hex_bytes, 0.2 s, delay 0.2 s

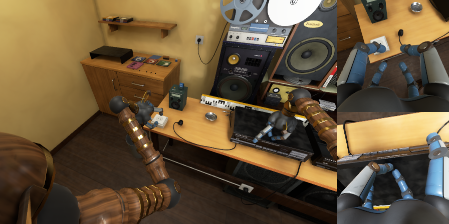R 609 698 579, 0 100 0, -27 0 96, 5, tips 0 -12 178, 118 0 177, -2 12 179, -116 0 177. L -84 617 668, 48 71 52, 86 -50 -11, 62, tips 0 41 179, 40 0 178, 0 -40 179, -41 0 179. Camera 814, 0 66 75, 100 0 0

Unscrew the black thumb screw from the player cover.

8067FE7FF7FD7F8364FFF800800800800800800800800800800800800800801801800800800AEC800800800800800800800800800800800800
